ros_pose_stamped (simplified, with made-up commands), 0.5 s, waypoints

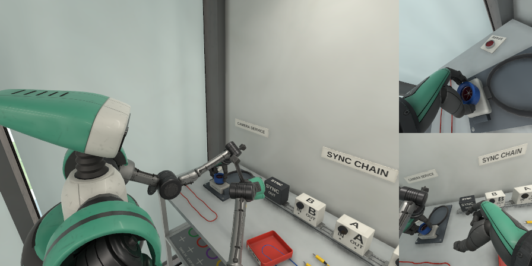R 531 41 200, 10 76 -64, 99 -13 0, 52, tips 15 1 125, 15 92 125, 6 43 74, -10 40 66, -21 39 60. L 572 312 80, 1 -1 -100, 30 -95 1, 50, tips 15 -12 124, 23 -78 125, 4 -76 125, -10 -43 56, -22 -41 51. Base. Camera 66 -549 714, 40 85 -36, 90 -44 -4
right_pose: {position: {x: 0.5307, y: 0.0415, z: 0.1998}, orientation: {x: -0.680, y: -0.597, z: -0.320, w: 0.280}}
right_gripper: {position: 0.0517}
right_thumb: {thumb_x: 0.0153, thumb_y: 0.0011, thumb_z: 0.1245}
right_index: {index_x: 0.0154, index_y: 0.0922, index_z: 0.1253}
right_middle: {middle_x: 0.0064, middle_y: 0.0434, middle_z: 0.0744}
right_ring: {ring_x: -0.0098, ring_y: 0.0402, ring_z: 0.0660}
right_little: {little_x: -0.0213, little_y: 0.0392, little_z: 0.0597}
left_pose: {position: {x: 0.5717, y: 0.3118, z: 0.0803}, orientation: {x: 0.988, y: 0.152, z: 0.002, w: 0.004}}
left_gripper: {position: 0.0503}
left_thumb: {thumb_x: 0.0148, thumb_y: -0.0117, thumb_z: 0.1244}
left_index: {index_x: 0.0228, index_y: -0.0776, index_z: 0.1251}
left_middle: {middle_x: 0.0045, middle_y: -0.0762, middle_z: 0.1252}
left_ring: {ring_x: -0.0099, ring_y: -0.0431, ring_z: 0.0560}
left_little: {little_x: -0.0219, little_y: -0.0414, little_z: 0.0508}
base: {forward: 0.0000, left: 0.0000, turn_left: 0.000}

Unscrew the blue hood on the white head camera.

right_pose: {position: {x: 0.5314, y: 0.0421, z: 0.1996}, orientation: {x: -0.680, y: -0.597, z: -0.319, w: 0.280}}
right_gripper: {position: 0.0518}
right_thumb: {thumb_x: 0.0153, thumb_y: 0.0009, thumb_z: 0.1245}
right_index: {index_x: 0.0154, index_y: 0.0924, index_z: 0.1252}
right_middle: {middle_x: 0.0064, middle_y: 0.0435, middle_z: 0.0748}
right_ring: {ring_x: -0.0098, ring_y: 0.0402, ring_z: 0.0661}
right_little: {little_x: -0.0210, little_y: 0.0392, little_z: 0.0598}
left_pose: {position: {x: 0.5756, y: 0.3129, z: 0.0804}, orientation: {x: 0.960, y: -0.279, z: 0.003, w: 0.004}}
left_gripper: {position: 0.0594}
left_thumb: {thumb_x: 0.0146, thumb_y: -0.0063, thumb_z: 0.1239}
left_index: {index_x: 0.0233, index_y: -0.0832, index_z: 0.1250}
left_middle: {middle_x: 0.0048, middle_y: -0.0815, middle_z: 0.1254}
left_ring: {ring_x: -0.0100, ring_y: -0.0430, ring_z: 0.0558}
left_little: {little_x: -0.0216, little_y: -0.0414, little_z: 0.0508}
base: {forward: -0.0005, left: -0.0001, turn_left: 0.000}
